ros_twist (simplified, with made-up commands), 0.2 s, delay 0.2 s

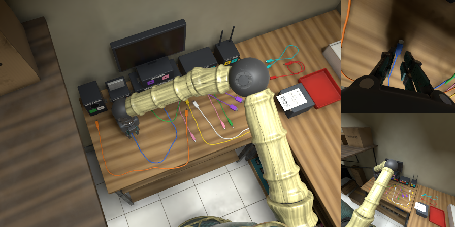R 693 144 43, -1 0 -100, 14 -99 0, 24. Camera 206 136 1320, 36 -13 -92, -36 -93 -1

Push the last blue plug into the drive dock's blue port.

twist: {linear: {x: -0.001, y: 0.000, z: -0.023}, angular: {x: 0.00, y: 0.00, z: 0.00}}
gripper: {position: 0.024}
